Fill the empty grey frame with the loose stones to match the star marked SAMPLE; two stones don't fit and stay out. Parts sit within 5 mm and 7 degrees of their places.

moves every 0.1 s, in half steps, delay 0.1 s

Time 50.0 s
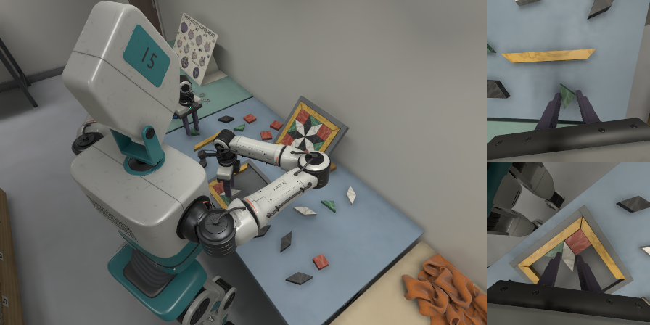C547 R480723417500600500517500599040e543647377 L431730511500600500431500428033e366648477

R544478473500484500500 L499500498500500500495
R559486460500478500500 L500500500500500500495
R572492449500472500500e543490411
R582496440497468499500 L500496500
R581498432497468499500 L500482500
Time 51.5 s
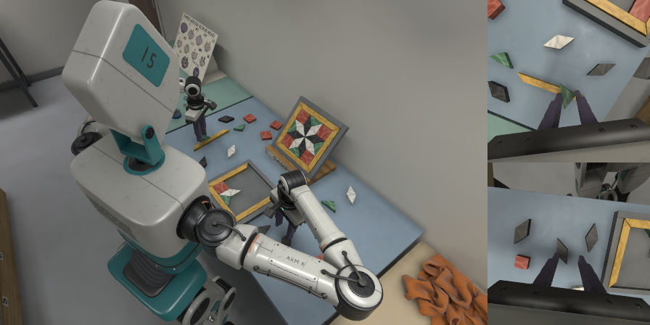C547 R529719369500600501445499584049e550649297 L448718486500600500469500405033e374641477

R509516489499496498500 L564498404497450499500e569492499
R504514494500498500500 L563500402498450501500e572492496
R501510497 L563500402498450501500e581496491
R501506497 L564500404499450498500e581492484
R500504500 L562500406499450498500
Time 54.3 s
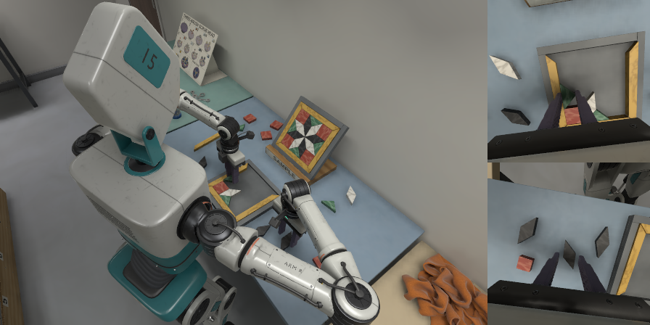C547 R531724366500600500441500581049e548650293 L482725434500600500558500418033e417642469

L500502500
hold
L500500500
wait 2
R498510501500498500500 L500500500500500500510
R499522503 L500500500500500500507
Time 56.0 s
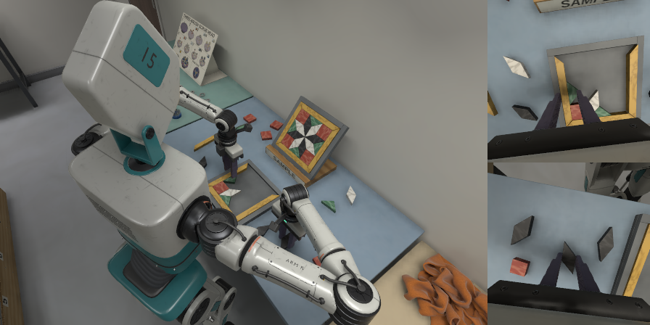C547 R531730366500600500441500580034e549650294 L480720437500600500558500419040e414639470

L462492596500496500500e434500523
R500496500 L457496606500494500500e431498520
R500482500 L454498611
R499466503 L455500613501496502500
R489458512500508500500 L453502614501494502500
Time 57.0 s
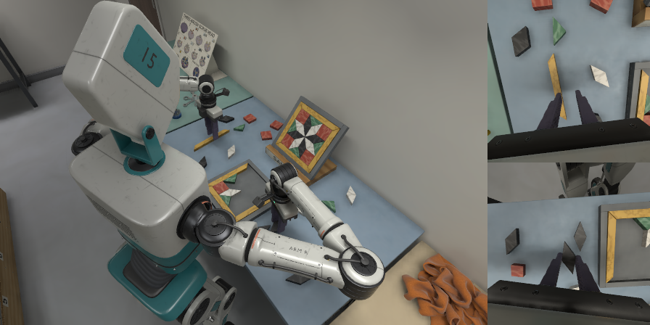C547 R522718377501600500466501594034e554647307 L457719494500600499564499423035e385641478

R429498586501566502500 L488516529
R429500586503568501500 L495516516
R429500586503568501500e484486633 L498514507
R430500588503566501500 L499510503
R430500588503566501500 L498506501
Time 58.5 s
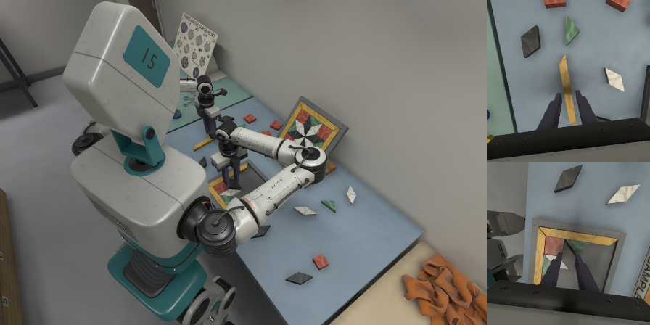C547 R482722426501600500581499558034e541645380 L455724499500600500565500424035e384644478

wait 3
R500500500
hold
hold
R500502500500502500500
R500504500
R499506503
R499506503
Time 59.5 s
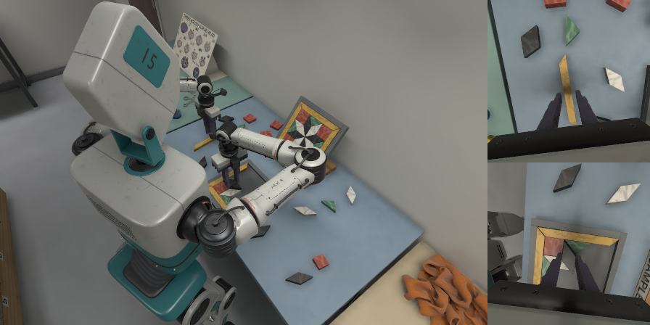C547 R482723426501600500582499558034e541646380 L455724499500600500565500424035e384644478

R500508500
R500508500
R500508500
R500508500
R500508500
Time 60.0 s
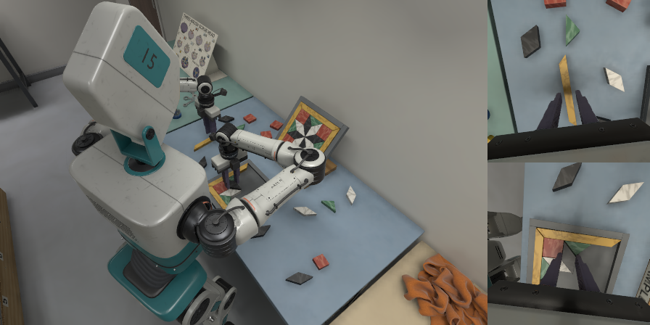C547 R482725426501600500582499558034e541647381 L455724499500600500565500424035e384644478

hold
R500502500
hold
hold
hold
R500500500500500500510 L497510499
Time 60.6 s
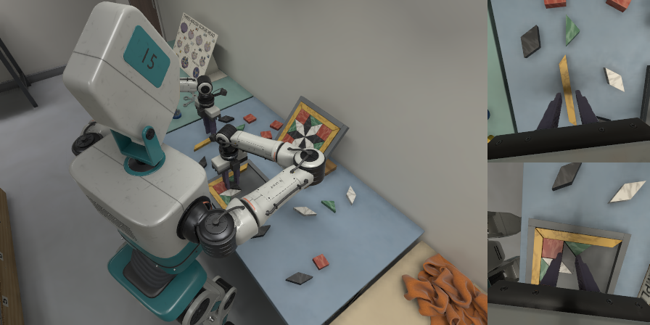C547 R482726426501600500582499558034e541648381 L455724499500600500565500424035e384644478

R500500500500500500506 L494522500500498500500
L494526500
L498522501
L500514500
R500498500 L500508500500500500481
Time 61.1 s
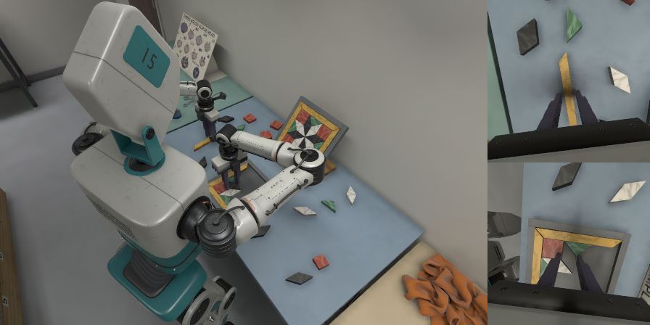C547 R482726426501600500582499558040e541648381 L454729499500600500565500424035e384646478

R500488500
R502476499
R514470491500502500500
R529470480500504500509
R550478467500506500500
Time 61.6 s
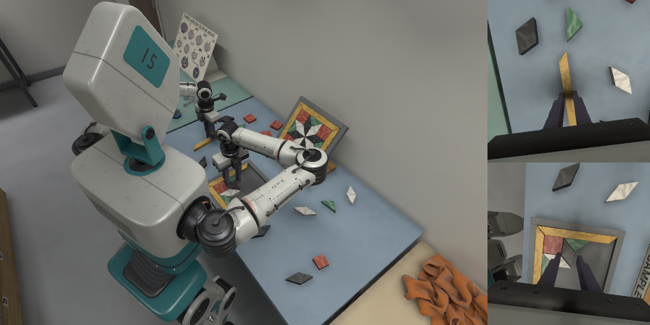C547 R484721425501600500582499557040e542646379 L454730499500600500565500424020e384647478

R570486456500508500500 L500500500500500500493
R589492450498508501500e548490409 L500500500500500500504
R603496448498510501500 L500496500
R610500450498510501500 L500482500
R614500455499510498500 L503464497500498500500
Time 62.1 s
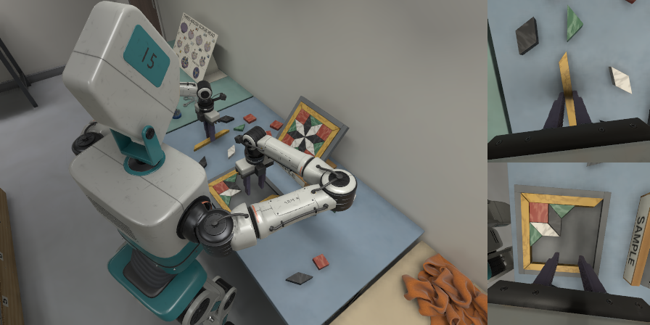C547 R507718412500600501587500550049e554643357 L454729499500600500565500424020e384647478

R616500463499512498500 L511456488500492500500
R619500470497512499500 L520456477500484500500
R619502478498510501500e503500436 L535464459501474502500e528474497
R621502484500510500500e501498451 L549478444500466500500e541478495
R622500492499510498500 L560488430500458500500e551490494
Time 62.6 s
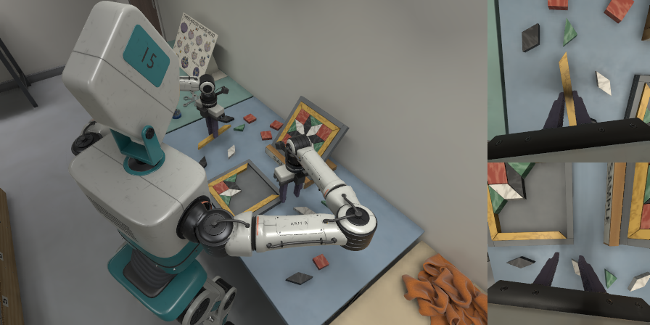C547 R540718404499600500591501541049e558645332 L460719493500600500577500436020e386642478

R621500499499510498500 L567494422500452500500e556492490
R622500507499512498500 L570496418500448500500e567494487
R622500513501512497500 L570498418497446499500e566490483
R619500523501510497500 L570500418497446499500
R614500528499510498500 L570498418499448498500
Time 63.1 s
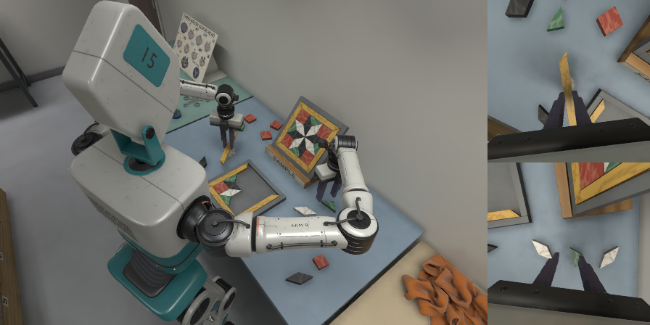C547 R574718405499600500595501531049e558645331 L479718471500600500598500478020e403639474

R602504530499510496500 L570500418500448500500
R585506529501508496500 L572500418500448500500
R563510526501506497500 L572498416499448498500e578494454
R545514521501504497500 L568498419501448497500
R528516516 L561502430501454497500
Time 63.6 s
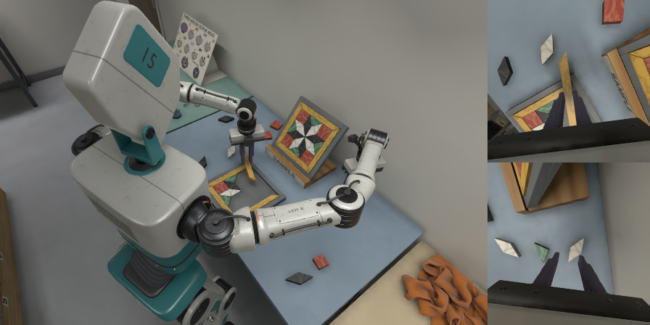C547 R597720411498600500597502524049e557647348 L499718448499600500596501528020e425638464

R514518510 L552506439499462498500
R506514506 L538508456499470498500
R503510503 L528510468500478500500
R501506502 L517512480500488500500
R501504502 L509512489499494498500
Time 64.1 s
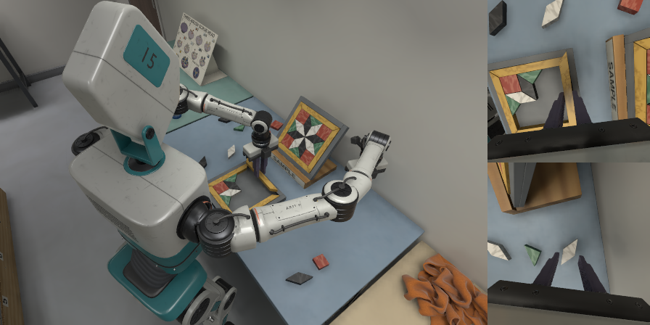C547 R600724413500600500597500523049e555650354 L510720434499600500583501555020e438640453

R500502500500502500500 L504508494499496498500
R500500500 L501504497
L502502499
hold
hold
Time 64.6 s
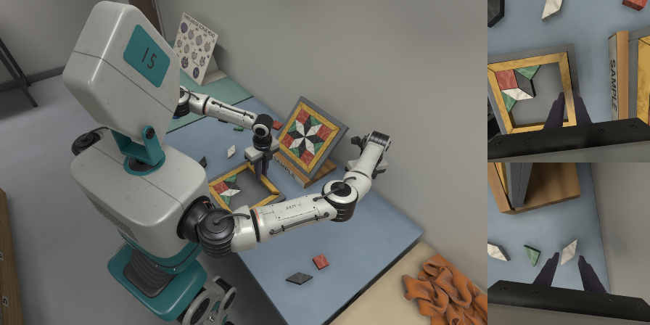C547 R600724413500600500597500522049e555650354 L511722433500600500582500557020e439642452

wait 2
L500500500
L501504502
L501506502
L500506500
L500508500
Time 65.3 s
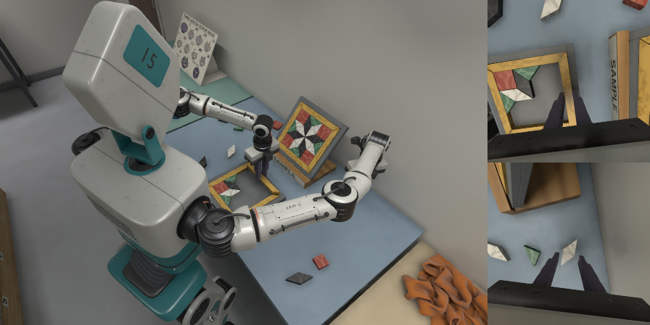C547 R600724413500600500597500523049e555650354 L511723434500600500582500557020e440642452

L500508500
L500508500
L501508502
L501508502
L500506500
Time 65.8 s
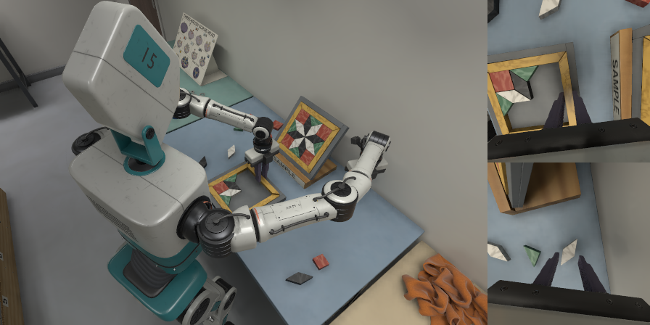C547 R600724413500600500597500523049e555650354 L512726434500600500582500557020e440644452

L500504500
L500504500
hold
hold
hold
R497504505 L500500500500500500510
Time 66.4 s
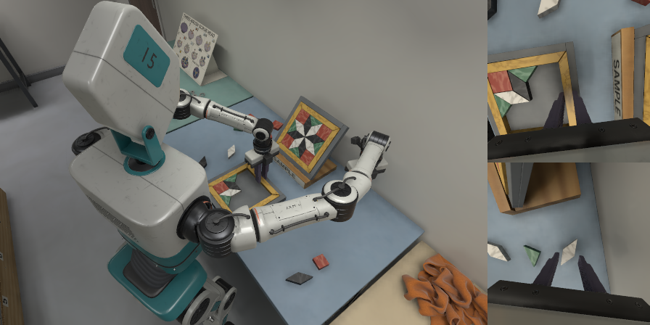C547 R600724413500600500597500523049e555650354 L512727434500600500582500557020e440645452

R495510510 L500500500500500500506
R495514510
R497516505
R499518503
R500518500 L500498500
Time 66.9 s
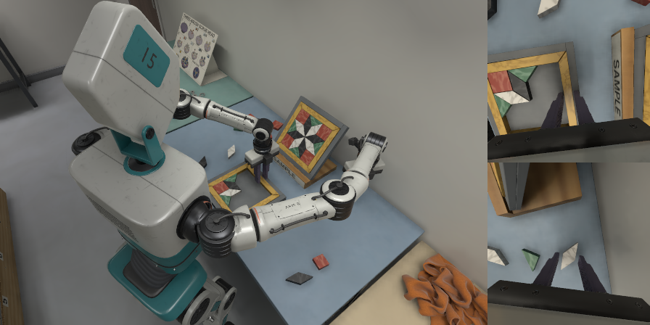C547 R599727415500600500597500523049e554651356 L512727434500600500582500557026e440645452

R500514500 L500486500
R500508500499500498481 L499474503e498480501
L493468511500508500500e492476507
R502500499500500500500 L484468522500520500522
L472474538500532500500
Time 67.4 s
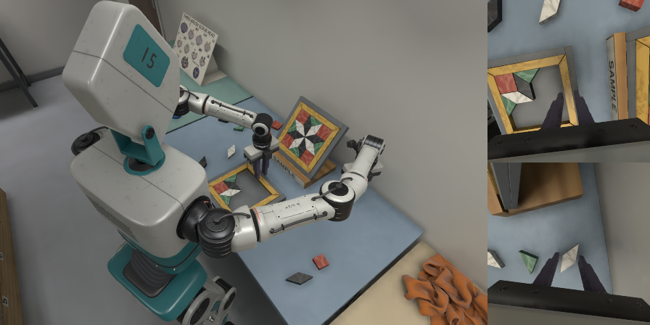C547 R599730415500600500597500523049e554653356 L511721435500600500585500553026e439641452

L464484552500542500500
L455492563500554500500
L447496572501562502500
R498500501500500500494 L444498575501564502500e443494539
R498496501 L446500574499564503500
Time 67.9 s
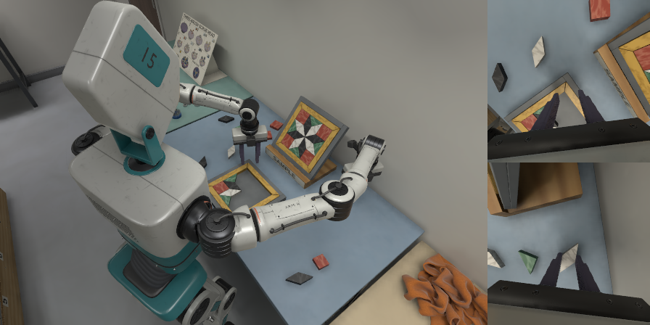C547 R600730415500600500597500523034e554653356 L499718452500600500600500508048e427640463

R500482500 L446500574501564502500
R499466498 L446500574500562500500
R485456492500504500500 L452502566500556500500
R470456485500512500500 L461508555501548502500
R452466474500520500500 L471512541501536502500
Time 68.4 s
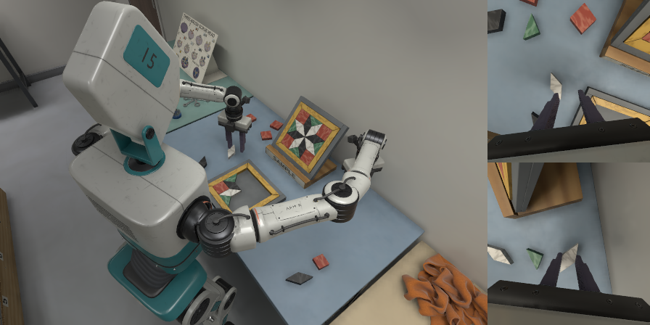C547 R598723415500600500598500521034e555650353 L486718470501600500590499456048e411641472

R433480467501524502500 L478514530500524500500e483502507
R411488464501530502500 L487516517500516500500
R396494464499536503500 L493516511502510499500
R389498469499538503500e500490449 L496514506
R388500477499538504500 L497510503
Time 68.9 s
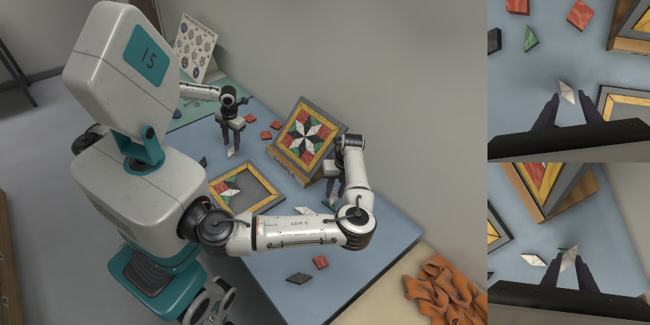C547 R575718405501600500600499492034e558646333 L480722477500600500578500437048e406643474

R386500486499538504500 L498506501
R387500494499538503500
R387500507499538503500
R386500518501538502500
R387500528501538502500
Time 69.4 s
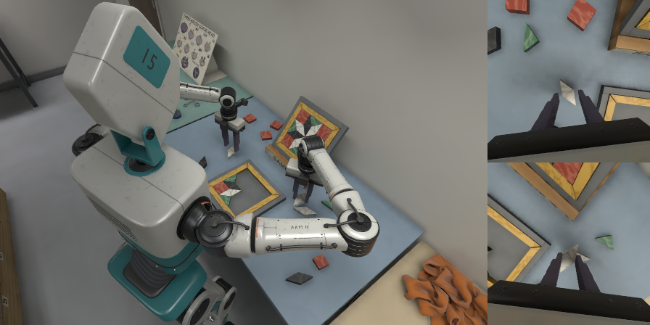C547 R544718403500600500590500457034e558645329 L480723478500600500578500437048e406644474

R389500534501538502500
R394500543499538503500e490492587
R400500549500536500500e484488593
R413504549500532500500e480490586
R429508542501528502500 L500502500
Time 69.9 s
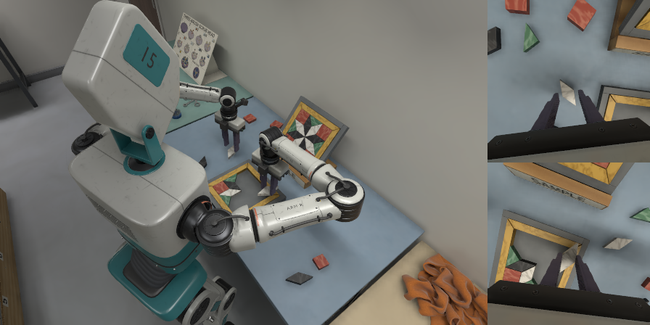C547 R514718414501600500570499429034e556643350 L480724478500600500578500437048e406643474

R448510536501522502500
R464512526503516501500
R478512517
R488510508500504500500
R495508504
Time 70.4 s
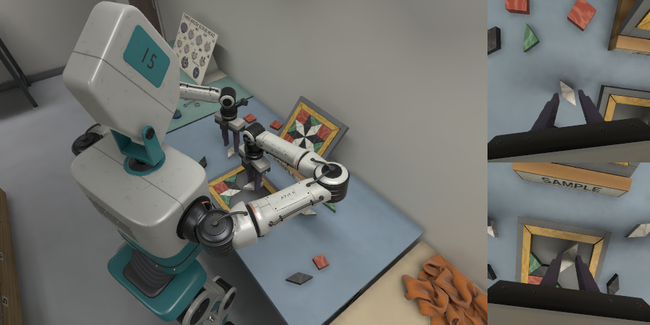C547 R503721422500600500558500419034e551644364 L480724478500600500578500437048e406643474

R499506503500502500500
R498504501
hold
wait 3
R500500500
R500504500
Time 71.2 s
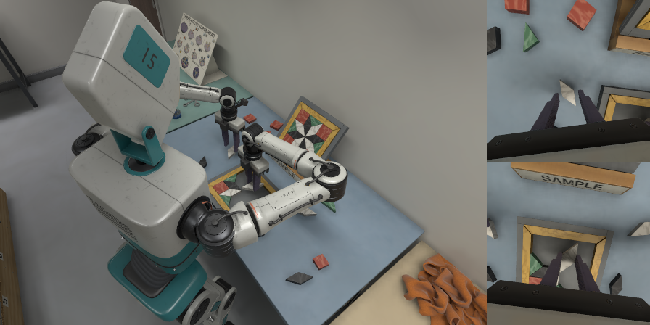C547 R503722422500600500557500418034e550644365 L480724478500600500578500437048e406643474

R500506500
R500506500
R500508500
R500510500
R498510501
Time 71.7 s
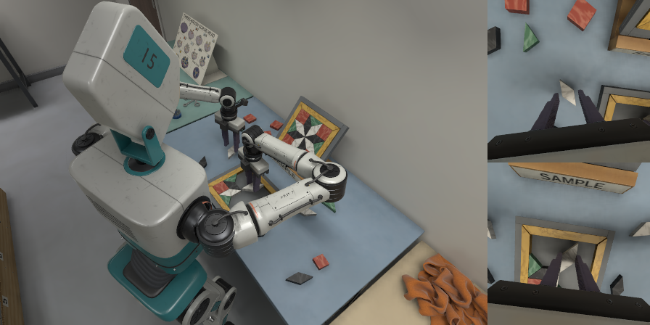C547 R503724422500600500557500418034e550645365 L480724478500600500578500437048e406643474

R498508501
R500508500
R500510500
R500508500
R500504500
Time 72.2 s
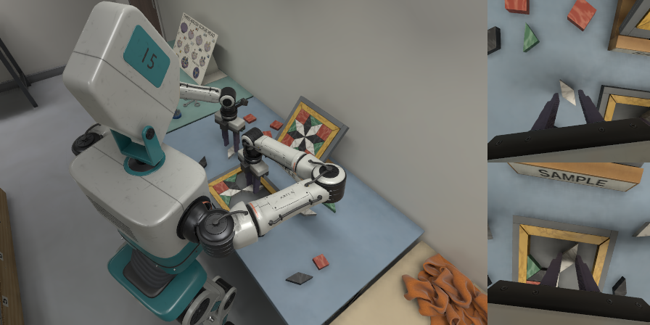C547 R503727422500600500557500418034e550647366 L480724478500600500578500437048e406643474

R500502500
hold
hold
R500500500500500500510 L498512501
R500500500500500500506 L498522501
L498526501
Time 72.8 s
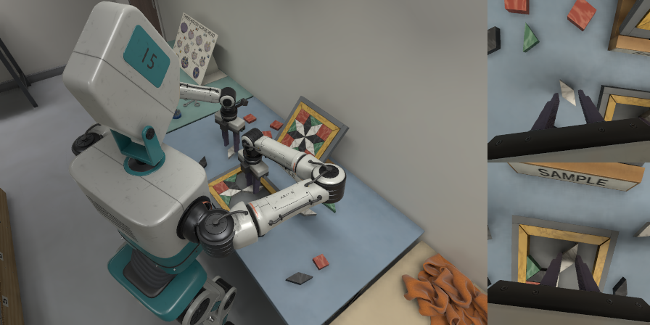C547 R503727422500600500557500418034e550647366 L480724478500600500578500437048e406644474

L498522501500502500500
L498516501
R500498500 L500508500500500500481
R500486500 L500502500
R504472499500502500500
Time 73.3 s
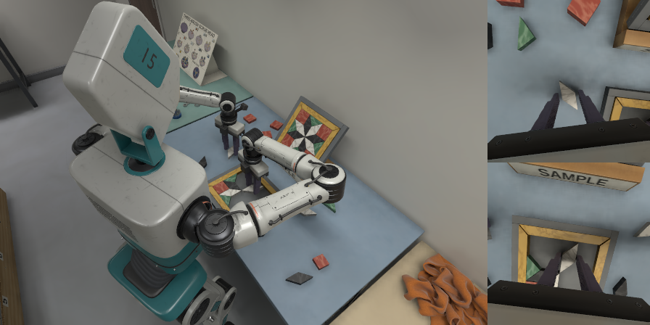C547 R503727422500600500557500418040e550647366 L479730478500600500577500436048e406647474

R515466493500510500500
R529466484500518500509
R551474475500530500500
R571484467500540500500 L500500500500500500494
R589492463500550500500
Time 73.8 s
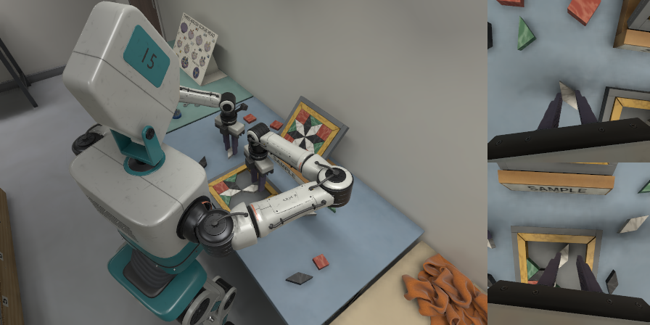C547 R509719419500600500545500411041e553643358 L479730478500600500577500437034e406647474

R601494461498556501500e518498420 L500496500
R608498463498560501500e512496427 L500482500
R609500467499560498500 L501466497
R610500471499560498500 L504458486501496502500
R612500475499560498500 L505456471501490502500
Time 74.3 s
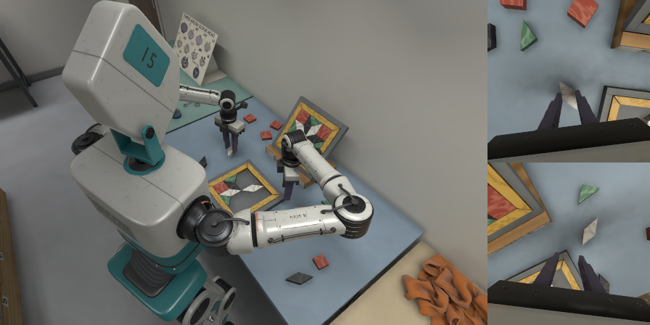C547 R534718410499600500499500400049e558643337 L479727478500600500577500437033e405645474

R612502481500560500500 L509466451500484500500
R609500486499558498500 L514478432498480501500e518482492
R598502491499552498500 L519488416498476501500e525480488
R582508494499544498500 L521494407500472500500
R563512499499532498500 L521498401500470500500
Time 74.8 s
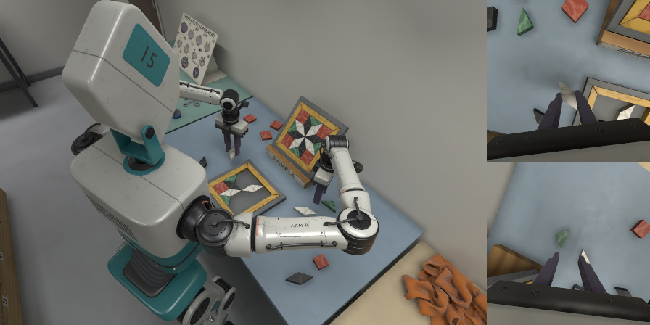C547 R564718404499600500445500416049e558645330 L482718465500600500585500448033e409639472

R544514500501522497500 L519498403498470501500
R528516502501514497500 L517504415498474501500
R517516501499508498500 L514506426499478498500
R507514502 L511510444499484498500
R503510501500502500500 L509512462498488501500
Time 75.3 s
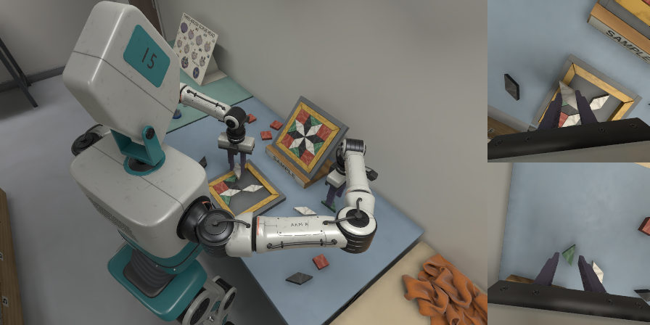C547 R578722404500600500426500433049e558647332 L487718440499600500596501472033e420638467

R502506499 L505514477498492501500
R500504500 L504512486
L502508493
L501504497e503494497
L500502500500498500500
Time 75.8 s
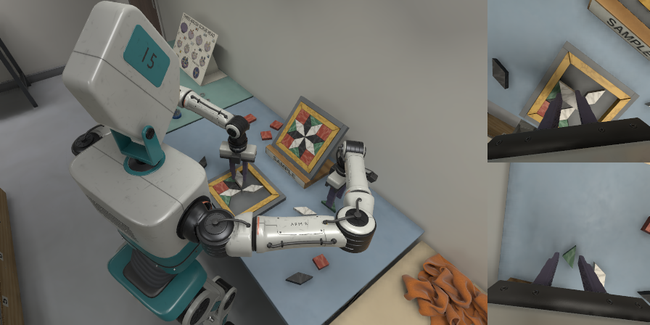C547 R579724404500600500425500434049e558647332 L489722431500600500598500480033e424639465

L500502500
hold
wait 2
L500500500
L501504502
L501506502
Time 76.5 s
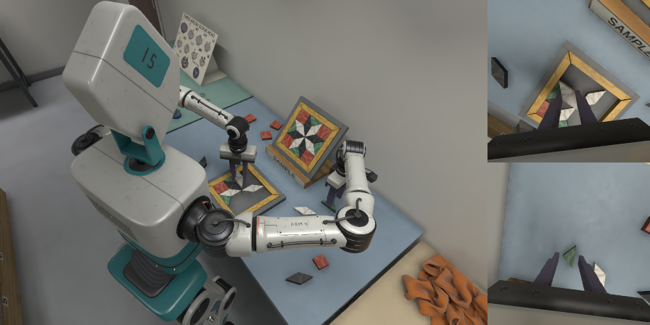C547 R579724404500600500425500434049e558647332 L489722431500600500598500481033e424639465

L501508502
L500508500
L499508498
L497508499
L497508499
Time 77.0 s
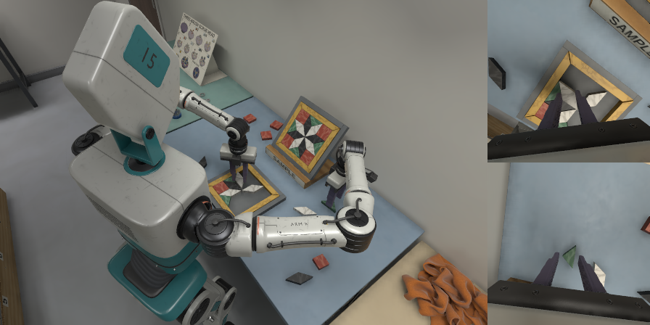C547 R579724404500600500425500434049e558647332 L489724431500600500598500481033e424640465

L498506501
L498504501
L500502500
hold
L500500500
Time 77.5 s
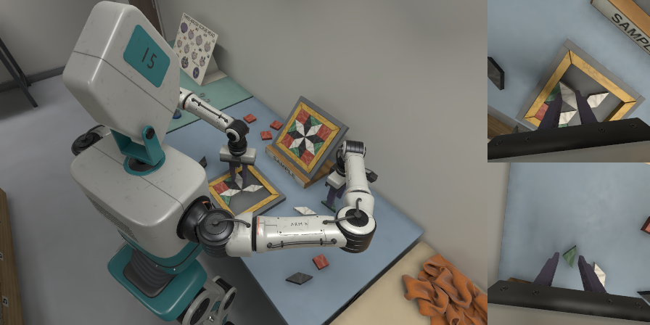C547 R579724404500600500425500434049e558647332 L489726431500600500598500481033e424641465

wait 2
R499512503 L500500500500500500510
R497522505500498500500 L500500500500500500506
R497524503e499502503
R497522503e500502500
R499514503e498502501
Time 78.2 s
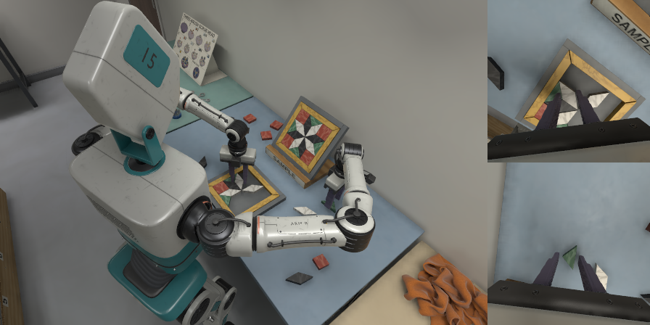C547 R578727405500600500426500433049e558648333 L489726431500600500598500481039e424641465

R500508500500500500481 L500498500
L500488500
L498476501
L488470508500502500500
L475470519500506500509
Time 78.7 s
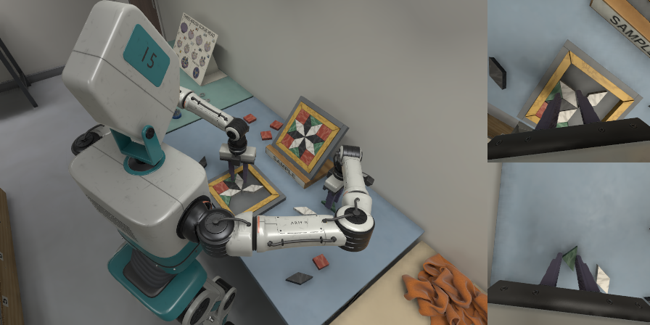C547 R578730405500600500426500433033e558649334 L489723431500600500598500481039e424639465

L457478531500510500500
R500500500500500500495 L442486542500514500500
L429492552500516500500
R500498500 L420496557501518502500e413490530
R500482500 L414498559501520502500e406494526
